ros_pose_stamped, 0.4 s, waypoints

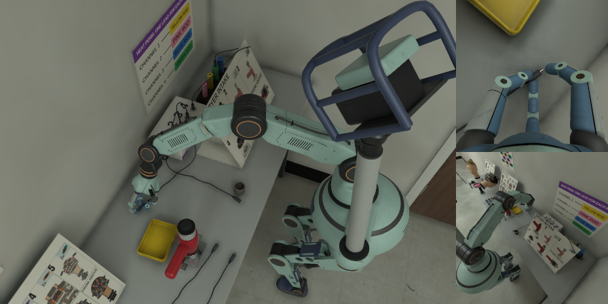R 598 309 19, 11 39 -91, 95 22 21, 23, tips 0 -9 148, 30 17 146, -12 10 148. Base. Camera 53 814 1276, 23 -54 -81, -92 -39 0
pose: {position: {x: 0.5981, y: 0.3087, z: 0.0188}, orientation: {x: -0.592, y: -0.779, z: -0.193, w: 0.077}}
gripper: {position: 0.0231}
thumb: {thumb_x: 0.0000, thumb_y: -0.0087, thumb_z: 0.1484}
index: {index_x: 0.0296, index_y: 0.0165, index_z: 0.1465}
middle: {middle_x: -0.0122, middle_y: 0.0105, middle_z: 0.1479}
base: {forward: 0.0000, left: 0.0000, turn_left: 0.000}

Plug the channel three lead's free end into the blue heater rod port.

pose: {position: {x: 0.5890, y: 0.3099, z: 0.0129}, orientation: {x: -0.581, y: -0.787, z: -0.188, w: 0.083}}
gripper: {position: 0.0080}
thumb: {thumb_x: 0.0010, thumb_y: -0.0058, thumb_z: 0.1485}
index: {index_x: 0.0297, index_y: 0.0165, index_z: 0.1464}
middle: {middle_x: -0.0071, middle_y: 0.0033, middle_z: 0.1448}
base: {forward: 0.0001, left: 0.0001, turn_left: 0.000}
